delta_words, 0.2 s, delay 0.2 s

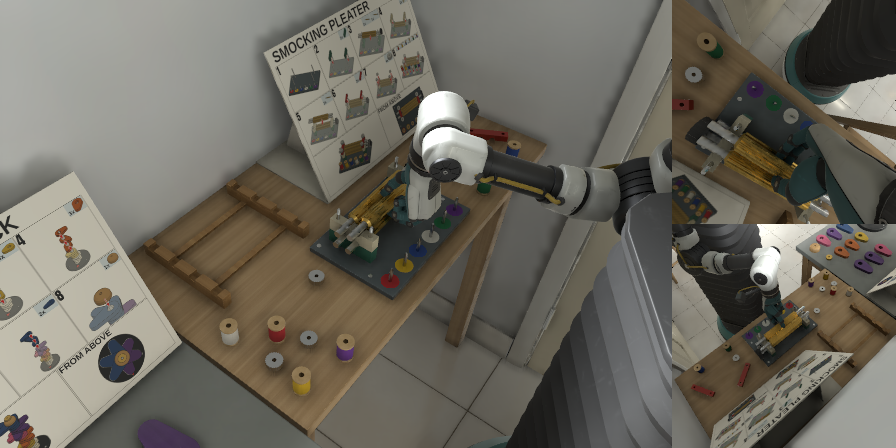R 123 716 768, -58 67 46, 52 74 -42, 17, tips 15 31 124, 24 63 125, 5 63 125, -10 43 56, -22 42 51. Base. Camera 789, 2 71 70, 100 -3 0

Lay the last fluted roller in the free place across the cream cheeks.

R left 1 tipaway 0 open 2t500498500i500502500m500502500r500500500l500500500 B500500500
